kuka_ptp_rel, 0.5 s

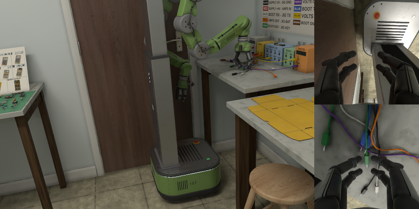R joints -7 -20 34 104 108 162 161, 381 -159 877, 0 0 -100, 69 -72 0, 20, tips 18 -18 146, 18 18 147, -18 18 147, -18 -19 146. L joints -9 -42 3 92 159 81 -105, 55 192 600, -25 0 -97, 0 -100 0, 50, tips 18 33 146, 18 -33 146, -18 -33 146, -18 33 146. Torso joints 745. Base. Camera -407 -1714 1305, 14 93 -35, 98 -19 -10

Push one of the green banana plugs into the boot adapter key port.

R: PTP_REL {A1 -1.85, A2 5.11, A3 -5.92, A4 -0.19, A5 3.35, A6 -3.62, A7 5.09}
R: GRIP(18.6)
R: SET_thumb({thumb_x 0.0, thumb_y 0.2, thumb_z 0.1})
R: SET_index({index_x 0.0, index_y 2.3, index_z 0.7})
R: SET_middle({middle_x 0.0, middle_y -0.6, middle_z -0.2})
R: SET_ring({ring_x 0.0, ring_y 0.7, ring_z 0.1})
L: GRIP(50.4)
